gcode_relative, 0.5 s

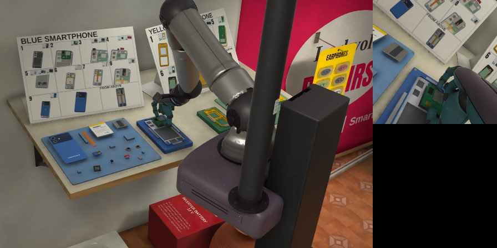R 575 -252 21, 9 3 -100, 95 -29 7, 26, tips 16 19 107, 17 75 108, 6 45 64, -10 42 58, -21 41 53. Base. Camera -525 971 1042, 53 -66 -53, -75 -66 7

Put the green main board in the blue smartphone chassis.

G91 G1 X-0.5 Y0.2 Z-4.3 A0.0 B0.0 C0.0 S10.4
